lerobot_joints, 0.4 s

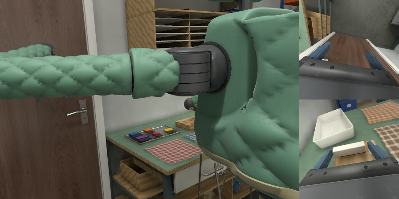R joints 80 53 -111 81 34 -100 -51, 825 -656 872, 1 -91 -42, -100 -2 0, 109. L joints 93 66 -84 102 93 -98 36, 755 466 1159, 0 0 -100, 0 100 0, 110. Torso joints 738. Base. Camera -430 707 1346, 82 -54 -19, -56 -83 -6
{"right_j1.pos": 80.2, "right_j2.pos": 52.7, "right_j3.pos": -111.1, "right_j4.pos": 80.9, "right_j5.pos": 34.5, "right_j6.pos": -99.9, "right_j7.pos": -50.6, "right_grip.pos": 99, "left_j1.pos": 92.6, "left_j2.pos": 66.5, "left_j3.pos": -83.9, "left_j4.pos": 101.8, "left_j5.pos": 92.5, "left_j6.pos": -97.8, "left_j7.pos": 35.6, "left_grip.pos": 100, "t1.pos": 737.7, "forward.pos": 0.0, "left.pos": 0.0, "turn_left.pos": 0.0}

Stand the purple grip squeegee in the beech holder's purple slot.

{"right_j1.pos": 80.4, "right_j2.pos": 52.6, "right_j3.pos": -111.0, "right_j4.pos": 81.1, "right_j5.pos": 34.5, "right_j6.pos": -100.2, "right_j7.pos": -50.6, "right_grip.pos": 99, "left_j1.pos": 92.6, "left_j2.pos": 66.5, "left_j3.pos": -83.9, "left_j4.pos": 101.8, "left_j5.pos": 92.5, "left_j6.pos": -97.8, "left_j7.pos": 35.6, "left_grip.pos": 100, "t1.pos": 737.7, "forward.pos": 0.1, "left.pos": 0.2, "turn_left.pos": 0.0}
